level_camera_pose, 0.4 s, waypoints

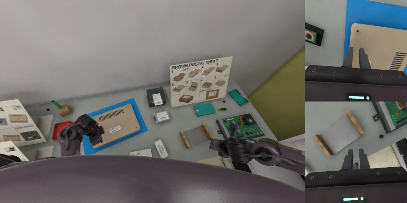R 322 675 161, 7 94 34, 98 0 -19, 14. L -301 732 202, -6 100 -3, -44 0 90, 14. Base. Camera 813, 0 85 52, 100 0 0
R580669290507594534598500481014 L425683301494600497456500590014 B500500500

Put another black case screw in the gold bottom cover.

L434683302495600492415500553014
